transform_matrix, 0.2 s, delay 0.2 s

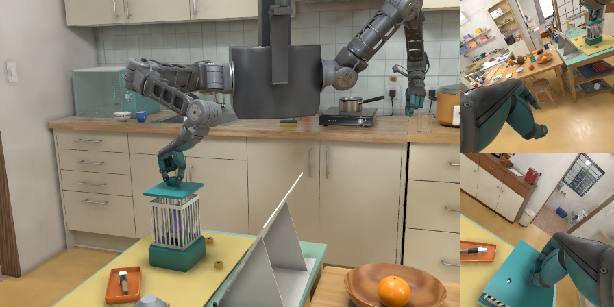R 514 -382 254, 0 1 -100, -47 -88 0, 7, tips 15 30 125, 16 59 126, 7 44 63, -10 42 56. L -17 546 332, -2 -17 -98, -99 17 0, 23, tips 15 -20 124, 15 -73 125, 7 -43 74, -10 -40 66. Base. Camera 1837 -311 644, -97 7 -23, 8 100 -3
right matrix: 0.881 -0.473 -0.004 0.514 -0.473 -0.881 0.007 -0.382 -0.007 -0.004 -1.000 0.254; gripper: 0.007; thumb: 0.015 0.030 0.125; index: 0.016 0.059 0.126; middle: 0.007 0.044 0.063; ring: -0.010 0.042 0.056
left matrix: -0.165 -0.986 -0.024 -0.017 -0.971 0.167 -0.172 0.546 0.173 -0.005 -0.985 0.332; gripper: 0.023; thumb: 0.015 -0.020 0.124; index: 0.015 -0.073 0.125; middle: 0.007 -0.043 0.074; ring: -0.010 -0.040 0.066
base: 0.000 0.000 0.000

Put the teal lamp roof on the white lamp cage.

right matrix: 0.881 -0.473 -0.005 0.514 -0.473 -0.881 0.007 -0.382 -0.008 -0.004 -1.000 0.244; gripper: 0.000; thumb: 0.016 0.041 0.122; index: 0.018 0.047 0.122; ring: -0.010 0.042 0.057
left matrix: -0.165 -0.986 -0.025 -0.017 -0.971 0.167 -0.172 0.546 0.173 -0.005 -0.985 0.332; middle: 0.007 -0.043 0.073
